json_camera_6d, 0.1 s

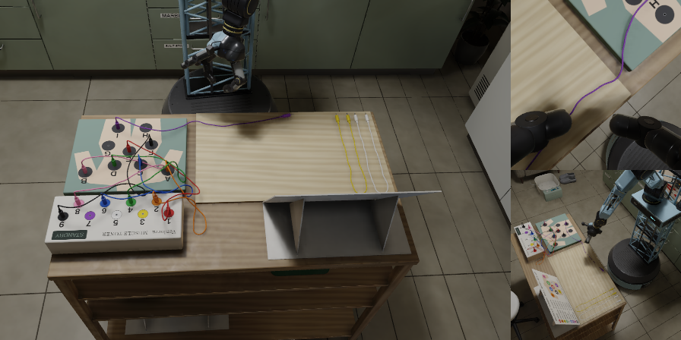R -119 -272 1456, -28 78 57, -76 -54 36, 37, tips 0 -36 160, 30 125 157, 0 24 160, -30 125 157. Base. Camera 1970, 6 -60 -80
{"arm": {"position": [-0.119, -0.272, 1.456], "rotation": [-0.581, 0.333, -0.742, -0.764, -0.536, 0.359], "gripper": 0.037, "thumb": [0.000, -0.036, 0.160], "index": [0.030, 0.125, 0.157], "middle": [0.000, 0.024, 0.160], "ring": [-0.030, 0.125, 0.157]}, "base": [0.000, 0.000, 0.000]}

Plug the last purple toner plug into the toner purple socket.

{"arm": {"position": [-0.081, -0.267, 1.470], "rotation": [-0.672, 0.328, -0.664, -0.695, -0.589, 0.412], "gripper": 0.028, "thumb": [0.000, -0.029, 0.158], "index": [0.030, 0.124, 0.157], "middle": [0.000, 0.022, 0.160], "ring": [-0.030, 0.125, 0.157]}, "base": [0.000, 0.000, 0.000]}
